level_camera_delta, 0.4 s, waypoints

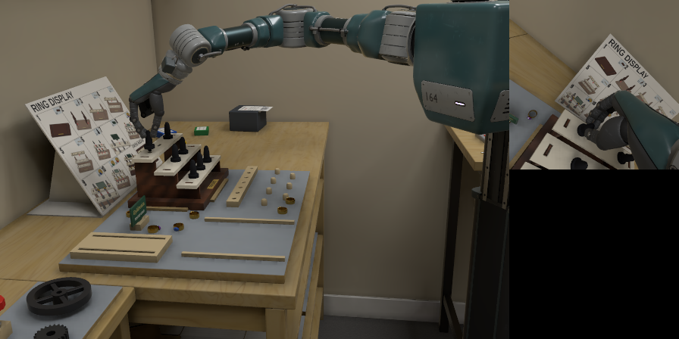R -255 294 1235, -3 100 4, -99 -3 17, 5, tips 16 37 125, 24 57 126, 7 56 126, -10 43 56, -22 42 51. Base. Camera 478, -1 30 95, 100 4 0

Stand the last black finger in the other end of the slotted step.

R501510500500500501495t500508497i499496499m500495498r500500500l500500500 B500500500
